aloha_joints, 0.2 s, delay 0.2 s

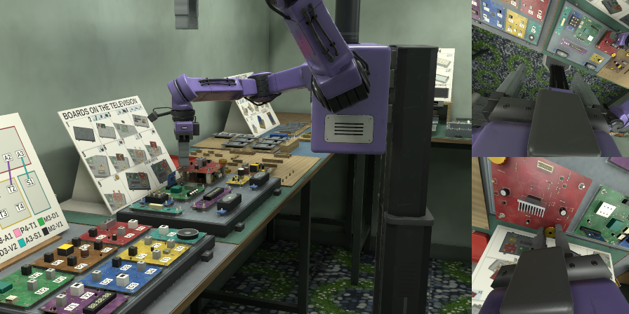R joints 70 43 104 102 -67 -115 -101, 497 -159 896, 0 -1 -100, -28 96 -1, 21. L joints 153 41 66 93 10 -139 102, 408 196 1287, 0 0 -100, 0 -100 0, 94. Torso joints 749. Base. Camera 133 1513 1275, 12 -97 -21, -99 -13 1
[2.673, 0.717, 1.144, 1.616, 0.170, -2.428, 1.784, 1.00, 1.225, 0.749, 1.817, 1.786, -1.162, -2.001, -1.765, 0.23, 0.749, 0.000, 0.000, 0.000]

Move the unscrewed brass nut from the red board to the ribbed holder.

[2.674, 0.719, 1.145, 1.620, 0.169, -2.426, 1.785, 1.00, 1.190, 0.744, 1.865, 1.789, -1.149, -2.041, -2.114, 0.00, 0.749, 0.000, 0.000, -0.001]
